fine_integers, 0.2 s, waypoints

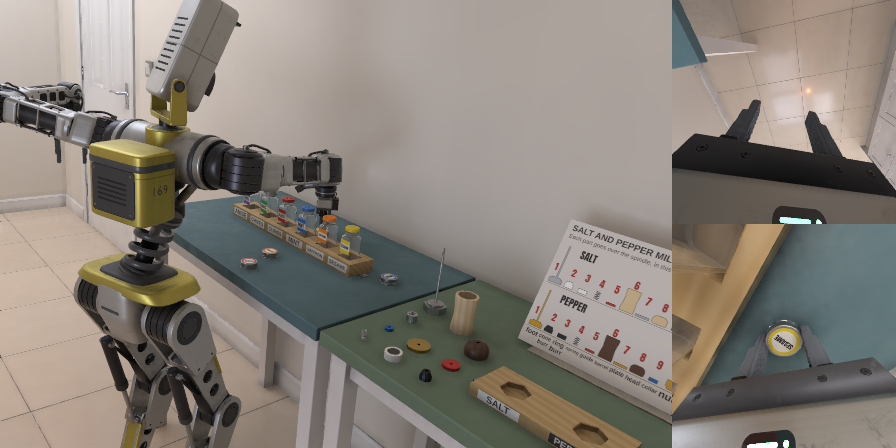R 591 -127 13, 0 0 -100, 86 51 0, 45. L 215 594 163, 0 0 -100, -74 67 0, 63. Base. Camera -984 -1035 644, 83 45 -32, 50 -86 10
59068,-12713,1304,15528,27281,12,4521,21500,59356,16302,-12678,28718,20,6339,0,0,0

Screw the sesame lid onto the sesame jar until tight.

57726,-14179,5170,14282,27783,201,3405,21500,59355,16300,-12548,28775,13,6338,-4,-1,-1
